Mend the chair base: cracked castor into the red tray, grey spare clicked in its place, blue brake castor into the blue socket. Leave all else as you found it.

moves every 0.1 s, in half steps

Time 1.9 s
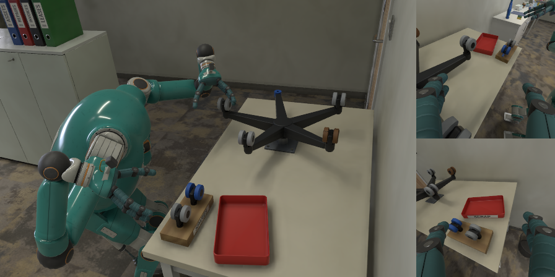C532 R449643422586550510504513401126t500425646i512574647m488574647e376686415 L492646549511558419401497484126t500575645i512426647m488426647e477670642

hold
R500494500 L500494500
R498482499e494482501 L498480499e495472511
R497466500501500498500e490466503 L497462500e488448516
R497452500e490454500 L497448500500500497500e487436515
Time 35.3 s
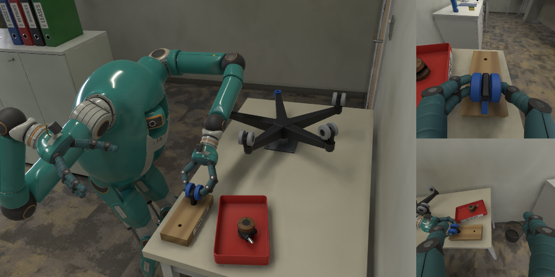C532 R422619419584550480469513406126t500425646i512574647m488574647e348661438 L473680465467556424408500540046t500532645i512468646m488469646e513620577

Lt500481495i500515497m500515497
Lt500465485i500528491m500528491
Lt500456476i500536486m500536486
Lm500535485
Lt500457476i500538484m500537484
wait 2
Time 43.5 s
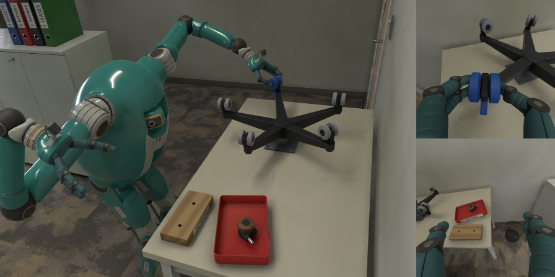C532 R422620419584550480469513406126t500425646i512574647m488574647e348661439 L558657611560557444430504429039t500527644i512470646m488471646e462605683

L500506503
L500498503
L499494502
L500494500
hold
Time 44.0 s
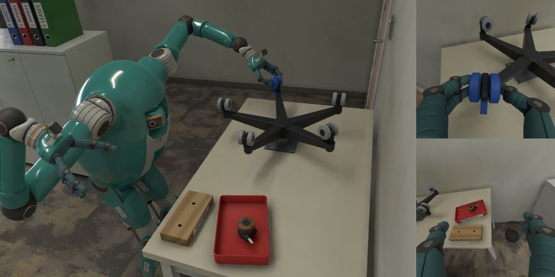C532 R422619419584550480469513406126t500425646i512574647m488574647e348661438 L558657611559559444430503429039t500527644i512470646m488471646e462605683

L499494502
hold
Lt500466484i500529490m500529490
L499496502t500488497i500510498m500510498
L499498502t500501500i500499500m500499500
Lt500502500i500498500m500498500
L500500500t500502500i500497500m500497500
Lt500503500i500496500m500496500
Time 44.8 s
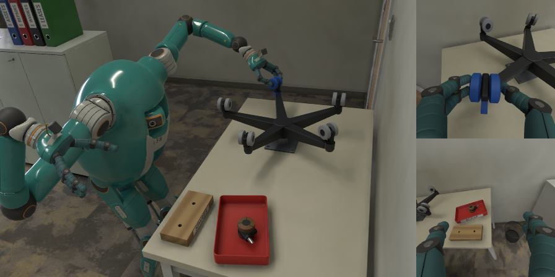C532 R422619419584550480469513406126t500425646i512574647m488574647e348661438 L558656612559559444430503429046t500531644i512468646m488468647e462605683

L499500502t500511500i500491500m500491500
L491486508t500511501
L484468515t500508501
L473452523e457516515
L467440528t500504500i500496500m500496500
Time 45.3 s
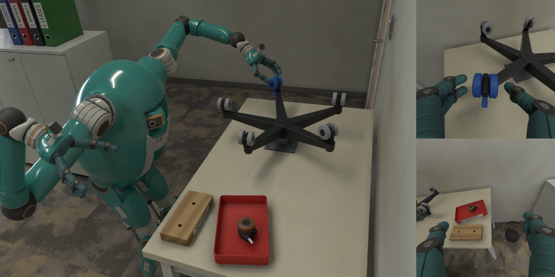C532 R422620419584550480469513406126t500425646i512574647m488574647e348661438 L555650615559559445430503429065t500542645i512459646m488460647e456606685

L468434531t500507500i500493500m500492500
L469436529
L475446524
L481460519i500498500
L490478510
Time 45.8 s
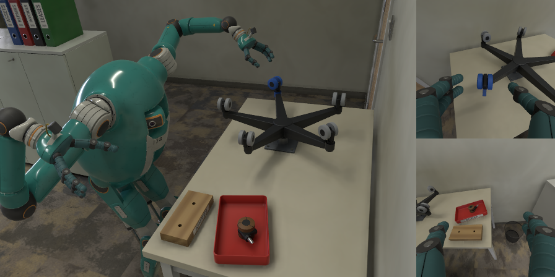C532 R422619419584550480469513406126t500425646i512574647m488574647e348661438 L547635622559559445430503429079t500548645i512453646m488452647e447609687

hold
hold
hold
hold
hold
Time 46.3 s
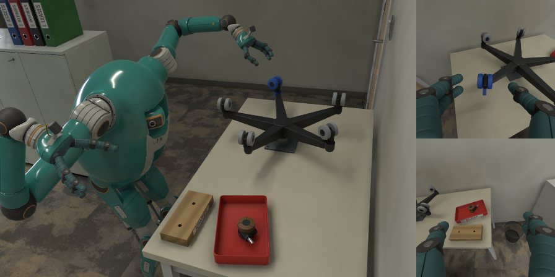C532 R422619419584550480469513406126t500425646i512574647m488574647e348661438 L547634622559559444430503429079t500549645i512453646m488452647e446609687

hold
hold
hold
hold
hold
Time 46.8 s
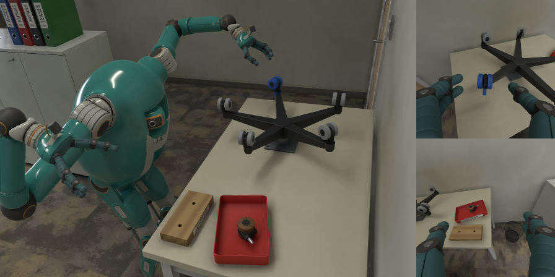C532 R422619419584550480469513406126t500425646i512574647m488574647e348661438 L547634622559559444430503429079t500549645i512453646m488452647e446609687

done
